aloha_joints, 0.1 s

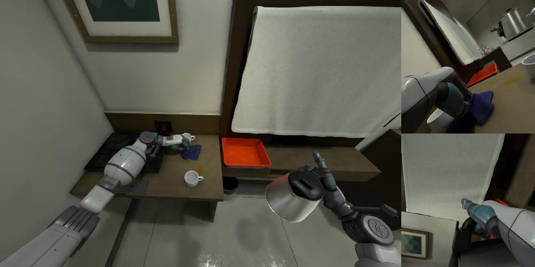R joints -6 25 27 116 124 -43 27, 508 -372 1013, 34 89 32, 94 -28 -21, 0, tips 83 118 99, 31 46 76, 7 56 74. L joints 50 29 -27 75 103 -59 -75, 769 115 809, 17 -53 -83, -27 78 -56, 0, tips 20 -49 153, 32 -64 155, 5 -63 155. Torso joints 496. Base. Head 2 42. Camera 190 3 1470, 74 3 -67, 4 -100 0
[0.866, 0.502, -0.477, 1.313, 1.797, -1.025, -1.313, 0.00, 0.020, -0.049, 0.153, 0.032, -0.064, 0.155, 0.005, -0.063, 0.155, -0.097, 0.439, 0.468, 2.033, 2.167, -0.745, 0.466, 0.00, 0.083, 0.118, 0.099, 0.031, 0.046, 0.076, 0.007, 0.056, 0.074, 0.496, 0.000, 0.000, 0.000, 0.036, 0.732]

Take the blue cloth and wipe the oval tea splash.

[0.857, 0.488, -0.470, 1.253, 1.811, -1.037, -1.379, 0.00, 0.025, -0.076, 0.141, 0.029, -0.043, 0.146, 0.007, -0.053, 0.150, -0.109, 0.459, 0.461, 2.045, 2.154, -0.722, 0.503, 0.00, 0.083, 0.118, 0.099, 0.032, 0.049, 0.073, 0.007, 0.058, 0.070, 0.496, 0.000, 0.000, 0.000, 0.036, 0.732]
